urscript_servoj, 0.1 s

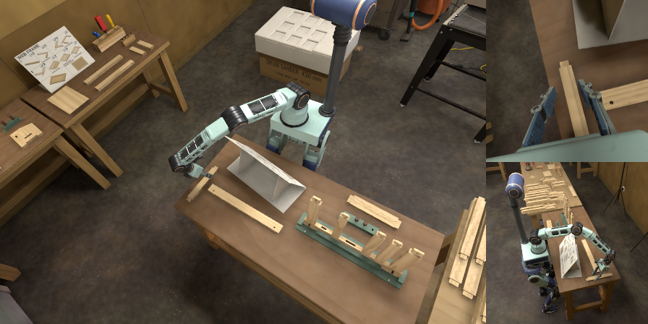R joints 18 69 -25 62 12 74 -34, 463 -317 56, -42 3 -91, 7 100 0, 54. Torso joints 363. Base. Camera 956 412 1353, -42 -37 -83, -53 84 -11
servoj([0.3151, 1.2035, -0.4330, 1.0833, 0.2068, 1.2981, -0.5893])
rq_move(155)
set_torso([0.363])
set_base([0.000, 0.000, 0.0000])

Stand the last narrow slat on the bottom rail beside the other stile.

servoj([0.3086, 1.2120, -0.4295, 1.0751, 0.2094, 1.2989, -0.5796])
set_base([0.000, 0.000, 0.0001])
